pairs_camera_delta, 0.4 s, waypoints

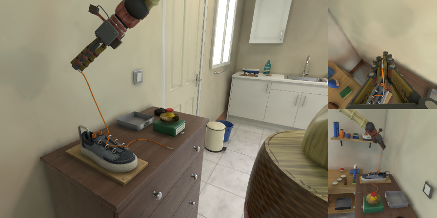R -294 -154 613, -75 64 16, -8 -34 94, 4. Base. Camera 440, 1 -94 -33

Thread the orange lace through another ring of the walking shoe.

position x=+25 y=+34 z=+68 rotation rx=-0.7 ry=+9.7 rz=-4.1 grip=-4 | base forward=+0 left=+0 turn_left=+0.0
